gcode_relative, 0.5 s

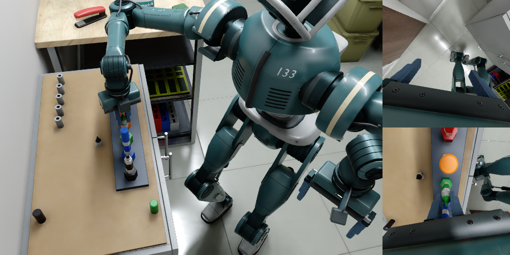R 380 -290 136, 0 0 -100, -95 30 0, 18. L 298 320 277, 0 0 -100, 0 -100 0, 110. Base. Camera 751 322 939, -48 -43 -77, -70 71 4

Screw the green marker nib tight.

T1 G91 G1 X0.0 Y0.0 Z0.0 A-0.2 B-0.1 C53.7 S33.1
